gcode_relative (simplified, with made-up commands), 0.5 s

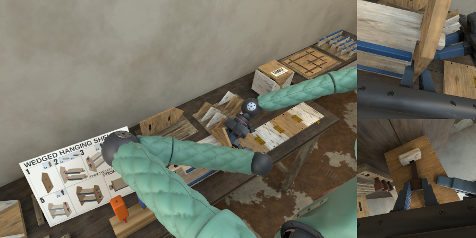R 606 -131 119, -12 80 -59, -98 0 21, 24. L 552 -102 127, 79 0 -62, 0 -100 -1, 12. Base. Camera 97 416 1045, 59 -36 -72, -54 -84 -3

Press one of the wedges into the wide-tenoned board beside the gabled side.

T1 G91 G1 X0.1 Y3.9 Z-3.2 A1.1 B0.1 C0.5 S0.5
T2 G91 G1 X0.0 Y0.0 Z0.0 A0.0 B0.0 C0.0 S0.2
